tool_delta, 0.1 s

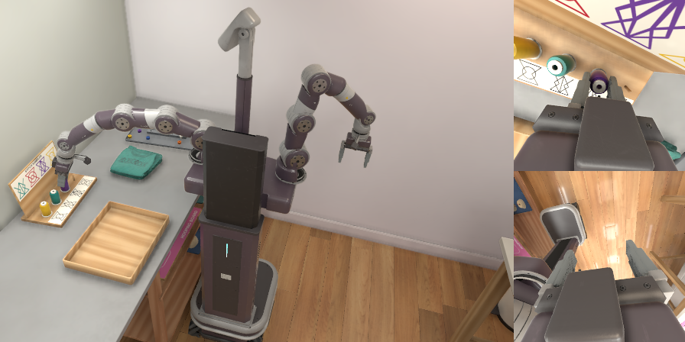R 473 1036 1380, 0 100 0, 97 0 -24, 94. L -763 1239 1389, -28 96 -2, -5 0 100, 34. Base. Camera 1316, 4 63 78, 100 -7 0

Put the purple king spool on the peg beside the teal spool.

R500500500500500500500 L498500507500500500494 B500500500
